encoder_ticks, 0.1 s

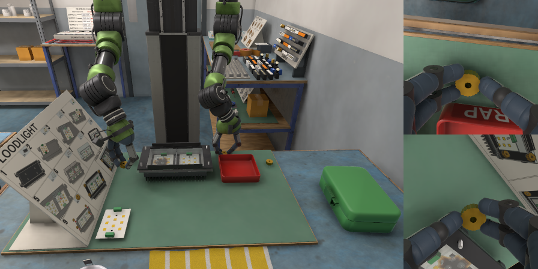R joints -5 7 69 33 -55 117, 514 -137 862, -5 -5 -100, -58 -81 7, 15, tips 0 -16 145, 12 16 146, -12 16 146. L joints -15 -7 71 -36 -78 -62, 354 203 790, 0 -7 -100, -1 100 -7, 15, tips 0 16 145, 12 -15 146, -12 -16 146. Torso joints 837. Base. Camera 1183 70 1347, -87 4 -50, 5 100 1
1986,2123,2836,2422,1417,3379,15,0,-16,145,12,16,146,-12,16,146,1877,1968,2857,1643,1163,1337,15,0,16,145,12,-15,146,-12,-16,146,837,0,0,2048

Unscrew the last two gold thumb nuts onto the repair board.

1978,2151,2708,2428,1565,3424,0,0,-2,139,12,6,142,-12,4,141,1877,1968,2857,1644,1162,1338,0,0,2,139,12,-4,142,-12,-5,142,837,0,0,2048
